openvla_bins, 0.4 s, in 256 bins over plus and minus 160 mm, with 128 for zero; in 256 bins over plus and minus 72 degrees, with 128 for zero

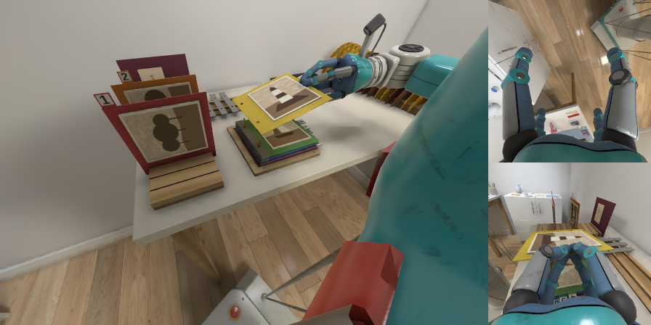R 133 -167 351, -98 20 -4, -6 -10 99, 2, tips 0 -6 122, 7 0 124, 0 9 122, -9 0 122. L -519 91 -226, 0 70 71, 71 -50 50, 126, tips 0 73 123, 73 0 123, 0 -73 123, -73 0 123. Base. Head -45 46. Camera 248, 0 -70 -72

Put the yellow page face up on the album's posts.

134 139 143 123 129 132 0 128 128 128 128 128 128 128 128 128 128 128 128 128 128 128 128 128 128 255 128 128 128 128 128 128 128 128 128 128 128 128 128 128 128 128 128
